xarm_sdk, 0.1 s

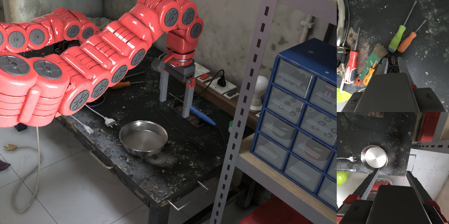R 670 -188 214, 0 0 -100, 0 -100 0, 80. L 730 242 46, 31 18 -93, 50 -87 -1, 29. Camera -15 -830 858, 59 56 -58, 74 -67 10
right.set_servo_cartesian([670.2, -187.9, 214.0, 179.9, -0.1, 0.0])
right.set_gripper_position(850)
left.set_servo_cartesian([730.2, 242.0, 46.0, -179.6, -20.9, 29.9])
left.set_gripper_position(305)

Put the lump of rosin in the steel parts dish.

right.set_servo_cartesian([660.6, -225.7, 226.8, 180.1, 0.1, -0.1])
left.set_servo_cartesian([730.8, 242.0, 25.6, -179.8, -21.0, 30.3])
